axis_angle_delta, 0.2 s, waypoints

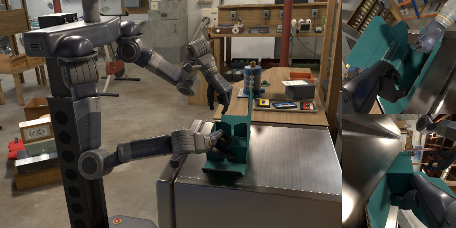R 566 -127 881, 75 27 -61, -21 96 17, 0, tips 14 43 123, 17 54 126, 6 45 62, -10 43 56, -22 42 51. L 494 34 988, -9 11 -99, -91 40 13, 20, tips 15 -23 124, 16 -73 125, 6 -43 73, -10 -40 65, -21 -39 59. Base. Camera 693 -1168 1438, -28 89 -36, 96 29 -5

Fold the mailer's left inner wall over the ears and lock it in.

right position: 0.2 0.1 -1.1; rotation: -0.35 -0.83 0.44 1.2; thumb: 0.6 3.0 -1.6; index: 0.7 -3.3 -2.0; middle: 0.0 -0.1 0.1; ring: 0.0 -0.1 0.0; little: 0.1 -0.1 0.0
left position: 0.2 1.8 0.8; rotation: -0.02 -0.53 -0.85 8.9; gripper: 2.7; thumb: 0.0 0.6 0.0; index: 0.0 -0.3 0.0; middle: 0.0 0.0 0.1; ring: 0.0 0.0 0.0; little: 0.0 0.0 0.1
base: 0.0 0.0 0.0
